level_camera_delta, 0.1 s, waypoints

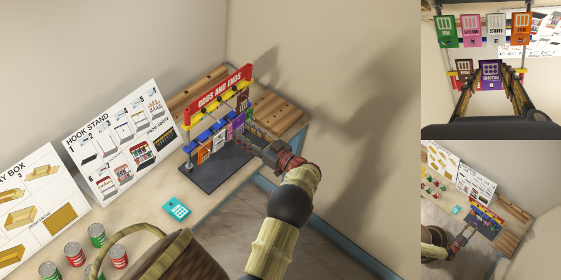R 130 1243 1047, -72 6 69, -69 1 -72, 50. Base. Camera 1481, 1 78 63, 100 -1 0

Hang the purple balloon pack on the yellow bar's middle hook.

R500495526504501504497 B500500500
